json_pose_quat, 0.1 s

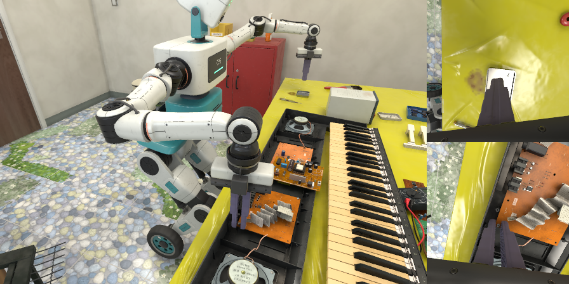R 402 -537 38, 0 0 -100, 99 13 0, 10. L 460 602 92, 0 0 -100, 97 26 0, 0. Base. Camera 506 -974 516, -32 81 -50, 93 36 0
{"right": {"position": [0.402, -0.537, 0.038], "rotation": [0.001, 0.660, 0.752, 0.001], "gripper": 0.010}, "left": {"position": [0.460, 0.602, 0.092], "rotation": [0.001, -0.609, -0.793, 0.002], "gripper": 0.000}, "base": [0.000, 0.000, 0.000]}

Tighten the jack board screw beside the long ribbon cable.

{"right": {"position": [0.403, -0.536, 0.038], "rotation": [0.000, 0.477, 0.879, 0.002]}, "left": {"position": [0.460, 0.601, 0.092]}}
